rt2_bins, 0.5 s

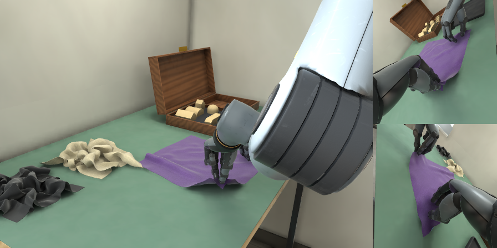R 320 -146 798, 5 6 -100, 71 70 8, 23, tips 17 27 124, 25 66 125, 6 66 125, -13 40 66. L 329 77 827, 3 -5 -100, -70 71 -5, 0, tips 16 -38 125, 24 -51 125, 6 -50 126, -14 -43 56. Base. Camera 43 745 1224, 48 -81 -34, -85 -52 4

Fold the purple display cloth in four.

0 127 127 135 128 128 128 153 128 123 128 128 132 128 128 132 128 128 128 128 128 128 128 128 128 128 254 128 128 128 128 128 128 128 128 128 128 128 128 128 128 128
